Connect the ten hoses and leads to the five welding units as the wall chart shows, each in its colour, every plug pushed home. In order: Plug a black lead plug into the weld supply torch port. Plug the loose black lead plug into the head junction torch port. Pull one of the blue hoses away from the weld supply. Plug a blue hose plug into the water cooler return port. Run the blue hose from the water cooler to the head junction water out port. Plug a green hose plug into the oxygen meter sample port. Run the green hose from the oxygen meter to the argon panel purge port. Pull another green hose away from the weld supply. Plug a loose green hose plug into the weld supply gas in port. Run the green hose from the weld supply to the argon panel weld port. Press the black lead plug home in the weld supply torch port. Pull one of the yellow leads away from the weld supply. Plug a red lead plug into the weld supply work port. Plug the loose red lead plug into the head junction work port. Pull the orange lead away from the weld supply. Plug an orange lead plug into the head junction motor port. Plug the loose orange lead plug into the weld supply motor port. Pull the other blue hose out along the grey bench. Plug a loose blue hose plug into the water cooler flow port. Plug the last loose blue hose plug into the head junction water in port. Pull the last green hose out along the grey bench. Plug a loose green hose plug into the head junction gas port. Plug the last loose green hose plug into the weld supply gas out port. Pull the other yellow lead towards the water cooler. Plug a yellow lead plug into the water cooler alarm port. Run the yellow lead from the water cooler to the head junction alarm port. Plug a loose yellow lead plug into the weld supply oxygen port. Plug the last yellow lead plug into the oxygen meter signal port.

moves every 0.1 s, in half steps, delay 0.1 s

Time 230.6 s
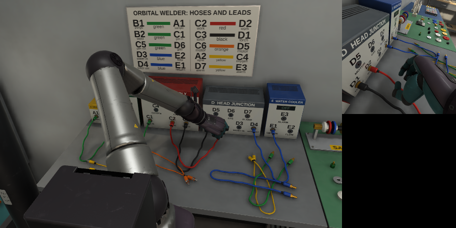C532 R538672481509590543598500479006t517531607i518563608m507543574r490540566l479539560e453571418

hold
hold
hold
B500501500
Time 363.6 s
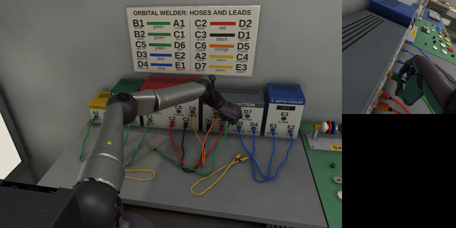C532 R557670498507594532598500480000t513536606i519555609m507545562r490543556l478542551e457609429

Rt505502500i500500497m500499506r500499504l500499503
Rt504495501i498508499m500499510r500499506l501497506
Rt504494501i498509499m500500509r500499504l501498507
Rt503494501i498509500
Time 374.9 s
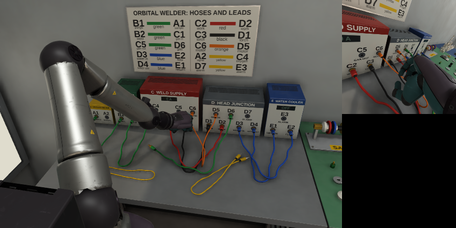C532 R500664479506590544587473543006t518532606i518562608m507543574r490540566l478539560e435558403

R402594496482452538500e650500515
R440598501485466531500e629528532
R467580502489480521500
R488552500494490513500
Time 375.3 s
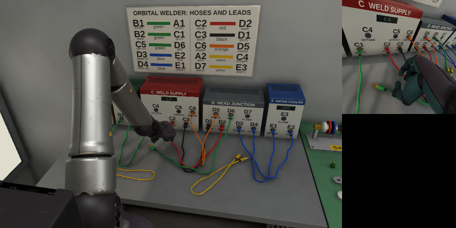C532 R480676478478592533574494567006t518532606i518562608m507543574r490540566l478539560e455554403

R498526499
hold
R501502498499500502500
hold
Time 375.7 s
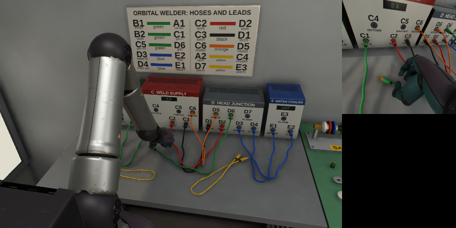C532 R477683478472591530571500570006t518532606i518562608m507543574r490540566l478539560e462557406

hold
R502500497
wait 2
R504500498
hold
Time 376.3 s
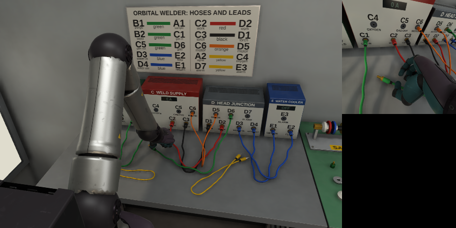C532 R478683478471591529571500570006t518532606i518562608m507543574r490540566l478539560e462557406

hold
hold
R493512503500504500500
R486528510500506500500
R480542516500508500500
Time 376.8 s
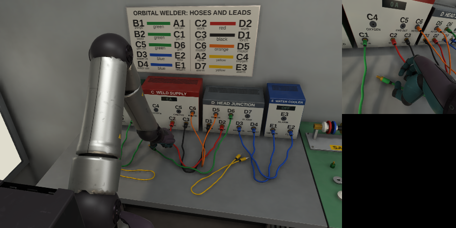C532 R478683478471591529572500570006t518532606i518562608m507543574r490540566l478539560e462558406

R482548517500508500500
R488548511
R494544506
R497530501
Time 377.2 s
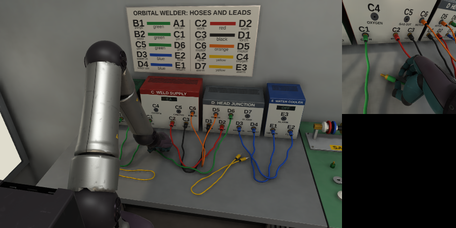C532 R475691481473591530575500567006t518532606i518562608m507543574r490540566l478539560e457564412

hold
hold
Rt500505500i500495500
hold
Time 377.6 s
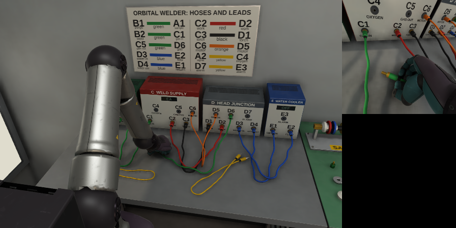C532 R475694481473591530575500566006t518532606i518562608m507543574r490540566l478539560e456567414

hold
Ri500496500
Rt499499500i500496500
Rt499498500i500499500
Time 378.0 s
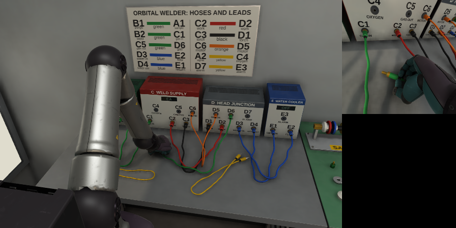C532 R475694481473591530575500566000t518536606i518557608m507543574r490540566l478539560e456567414

Rt500502498i501497498m500500498r500501498l501500498
Rt500504498i501496498m500500497r500500497
Rm500500497r500500497l501500497
R499496497m500500497r500500497
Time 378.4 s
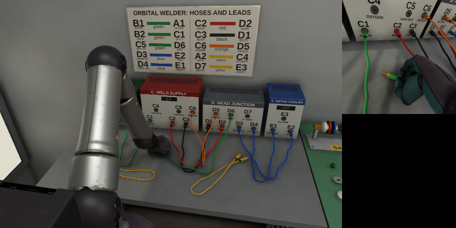C532 R475694481473591530575500566000t518536605i519556607m507543572r490540564l479539558e456567414

R499488497m500500497r500500497l501500497
R501472498m500500497r500500497
R501458498t500503499i500497499m500500497r500500497l500500498
R502462497t500502500i500498500m500500497r500501498l500501499
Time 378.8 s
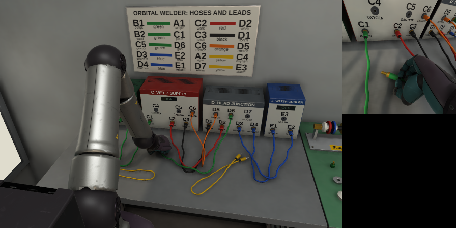C532 R474693481473591530575500566000t518536606i519555607m507543569r490540560l479539555e456566413

Rm500501499
Rr499501501l500501500
Ri500497499m500500501
hold
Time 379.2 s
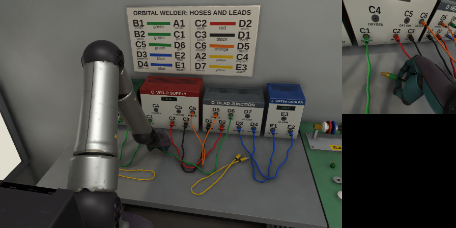C532 R474689481473591530575500566000t517536606i519555608m507544566r490541559l479540554e456563410

hold
hold
hold
R500496500
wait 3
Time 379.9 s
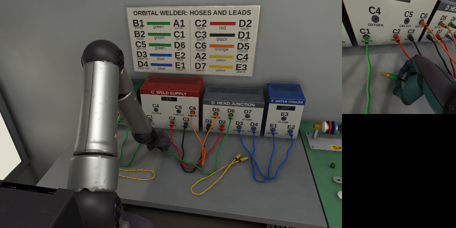C532 R474688481473591530575500566000t517535607i519555608m507543567r490541560l479540554e456562410

R504472498501512498500
R507446497501524498500t501504498i501497498
R508424496498536499500
R511414495498546499500r500501499
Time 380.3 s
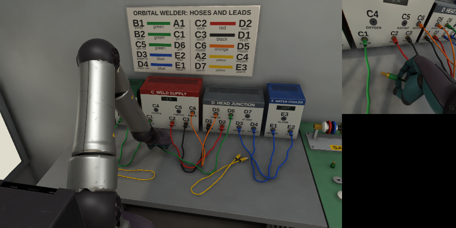C532 R475685481475591532578500563000t517535607i519555608m507543567r490541560l479540554e451561409

R516410498498552499500t500505498i500496498m500501499l500500499
R528412511500560500500i500495498m500501498r500501498
R543416529500566500500t501506497i501494497m500501498r500501498l500501498e309606485
R560430547501572498500t501507497m500501498r500501498e351644515
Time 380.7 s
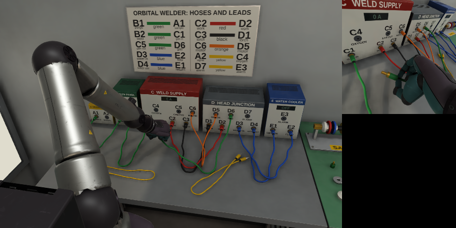C532 R479673481484592535592501539000t517536607i519555608m507544566r490542559l478540553e425561402

R580454564501576498500t501508496i502493496m500500498r500501498e411672549
R585490578499574497500l500500499e469680573
R577524587498564499500i501493496
R559540582498546499500
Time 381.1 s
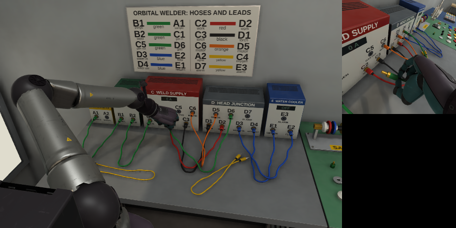C532 R491665490499592539600501500000t518536607i520554608m507545563r490543556l478541552e407585408

R539538571498528499500
R524524551
R514510530
Rt501505497i501495497m500501499
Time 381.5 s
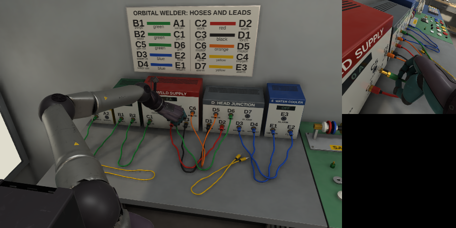C532 R498670503508593537598500480000t517536606i519554608m507545563r490543556l478541551e414603418

Rt500503498i500497498m499500500
Rm500500501r500499501l501500501
R501500498m500499502r500499502
Rm500500502l501500502
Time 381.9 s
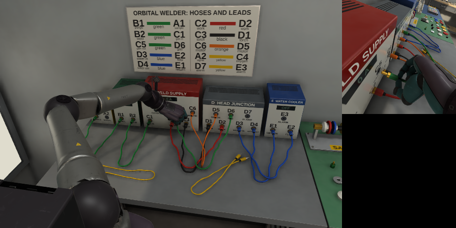C532 R499671505508593537598500479000t517536606i519555608m506545563r490543556l478541551e416604419

R503502499
R507508504
R507510507
R507508504
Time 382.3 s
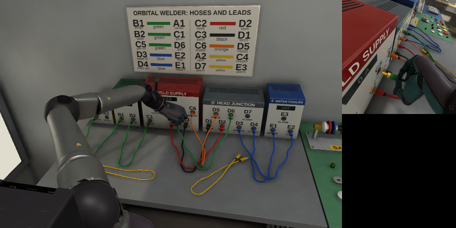C532 R499671505508593537598500479000t517536606i519555608m506545565r490542558l479541553e417604419

hold
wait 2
R501496498
R503496499
R502494504
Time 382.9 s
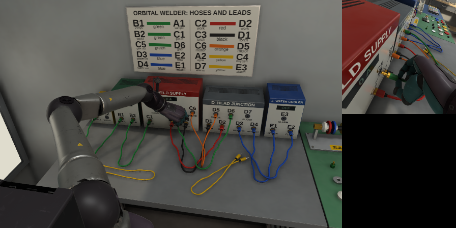C532 R500673506508593537598500479000t517536606i519555608m506545565r490542558l478541553e418605420

R504494508
R501490510
R496484509
R495482511
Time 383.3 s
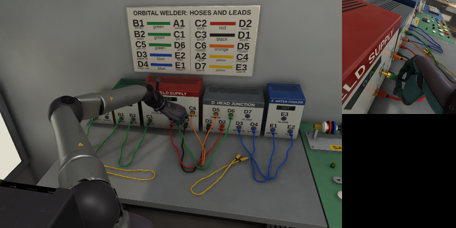C532 R500672507508593537598500479000t517536606i519555608m506545565r490542558l478541553e419605420

R495482516t502504498i501496498m500500501
Rt502505498i501495498
Rt502506498i501494497m500500499r500500499l500500499
Ri502493496m500500498r500501498
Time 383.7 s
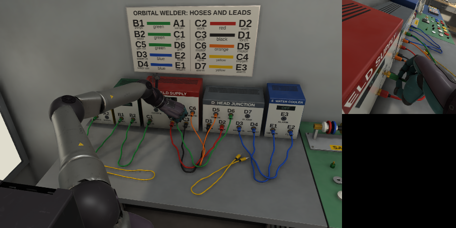C532 R499670509508593537598500479000t516536606i519556609m506545566r490542558l478541553e419605421

R501496503t502507497i502492496l500500498
Rt502508496i502491495m500500498
hold
R499496504t502509495i501489493
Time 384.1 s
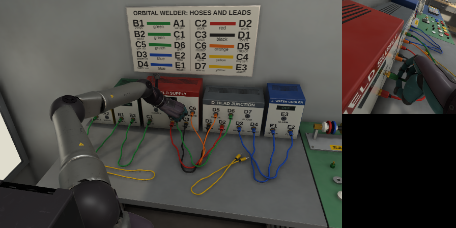C532 R500670509508593537598500479000t516537606i520556609m506545563r490543556l478541551e420605421

R499494509t503515491i502484489m500500501l500500501
R498494513t504518489i503481487
R499494516t504518489
R498494521m500500499l501500499
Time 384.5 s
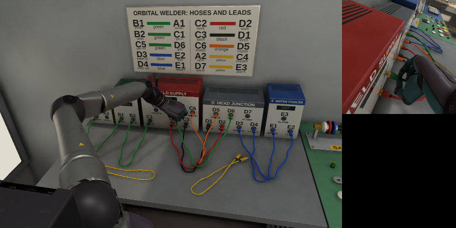C532 R499670509508593537598500478000t515537606i518556609m506545563r490543556l478541552e420605421

R498492525
R497492527i504481486
R499494523
R498492525
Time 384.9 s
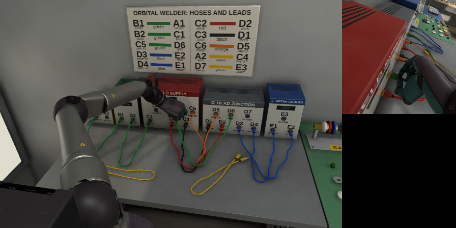C532 R499670511508593536598500478000t514538606i518556609m506545563r490543556l478541551e422606422

hold
R500492522
R502496508
R502498497
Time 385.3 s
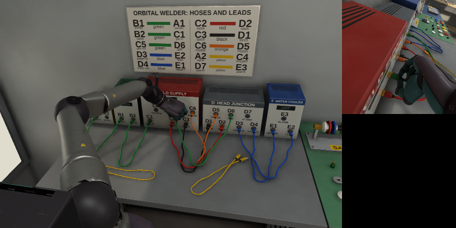C532 R500669511508593536597500477000t513538606i518556609m506545563r490543556l478541551e423607422

R503498492
R501498491
R501498491
hold
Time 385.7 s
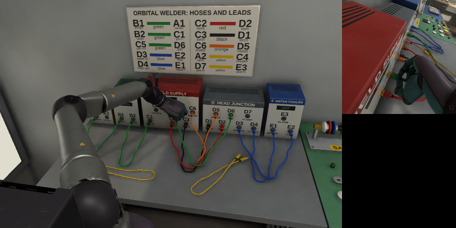C532 R500670511508593537598500479000t515538606i519556609m506545563r490543556l478541551e421605421

Rt504516490i504482487r500500499l500501500
Rt504514492i503485490m500501500
Rt504515491i504483488
Rt504517489i504482487
Rt504518489
R501496498t503513492i503487490m500499503r500499502l500499501
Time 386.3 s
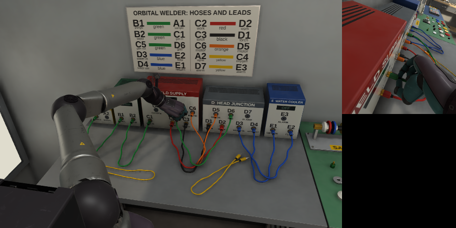C532 R500670510508593537598500479000t516538606i518556609m506545562r490543556l478542551e420605421

R503496499t502502498i501498496m500499506r500498507l501498505
Rt501495501i499506498m500498508r500498506l501497506
Rt501493502i499507499m500499505l501498506
R503498499t501493502i499507500m500500502r500498503
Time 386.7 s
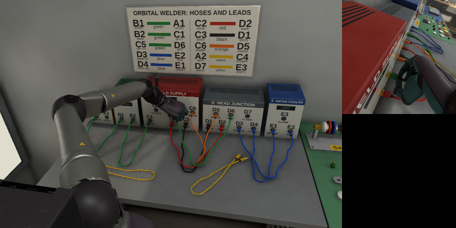C532 R500669510508593537598500479001t517535606i518559607m506543570r490541562l479539556e421605421

Rt500497500i499503501m500500502r500499503
Rt500500499m500500502l500500502
Ri500499500m500500502
R502496494500498500500m500500502r500501501
R507486471501492506500m500500502e488472490
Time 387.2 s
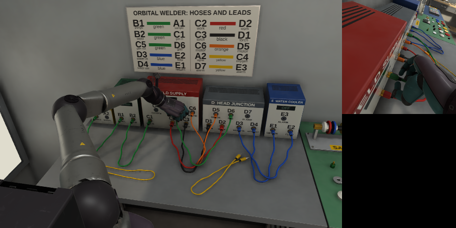C532 R500670511508593537598500479007t517531607i518564608m507543572r490540565l479539559e421605421

R513474444504482512500e482426476
R522464404505468522500e500366464
R528462377503456528500e546306449
R531472355500444533500e610274434
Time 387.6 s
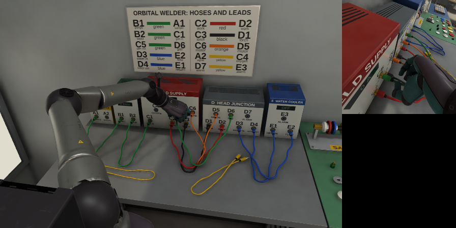C532 R501666504499592539599506487007t517531607i518563608m507543574r490540566l479539560e419595418

R529484347499438535500e671276418
R524492346495430533500e706306401
R523492348494424527500e714350389
R523490348497420519500e697390383
